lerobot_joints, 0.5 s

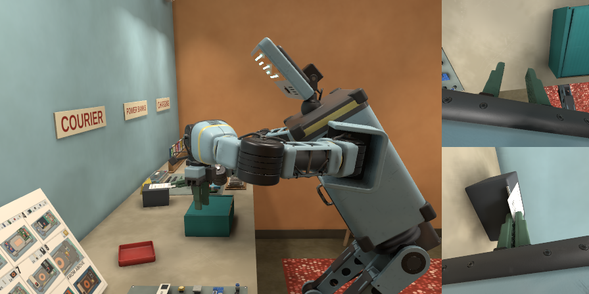R joints 106 52 -104 98 -31 -38 28, 694 -250 76, 96 24 -14, 13 3 99, 3. L joints 130 50 -90 110 98 -94 41, 483 238 152, 0 -1 -100, -32 -95 0, 36. Torso joints 363. Base. Camera 298 1273 494, 11 -98 -16, -99 -11 -4
{"right_j1.pos": 106.0, "right_j2.pos": 51.7, "right_j3.pos": -103.7, "right_j4.pos": 98.2, "right_j5.pos": -30.7, "right_j6.pos": -38.2, "right_j7.pos": 27.6, "right_grip.pos": 2, "left_j1.pos": 129.6, "left_j2.pos": 50.4, "left_j3.pos": -90.4, "left_j4.pos": 110.2, "left_j5.pos": 98.0, "left_j6.pos": -93.9, "left_j7.pos": 41.4, "left_grip.pos": 33, "t1.pos": 363.2, "forward.pos": 0.0, "left.pos": 0.0, "turn_left.pos": 0.0}

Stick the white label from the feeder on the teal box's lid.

{"right_j1.pos": 106.3, "right_j2.pos": 52.0, "right_j3.pos": -103.7, "right_j4.pos": 98.7, "right_j5.pos": -30.0, "right_j6.pos": -38.1, "right_j7.pos": 27.3, "right_grip.pos": 0, "left_j1.pos": 129.6, "left_j2.pos": 50.4, "left_j3.pos": -90.4, "left_j4.pos": 110.1, "left_j5.pos": 98.0, "left_j6.pos": -93.9, "left_j7.pos": 41.5, "left_grip.pos": 33, "t1.pos": 363.1, "forward.pos": 0.0, "left.pos": -0.1, "turn_left.pos": 0.0}
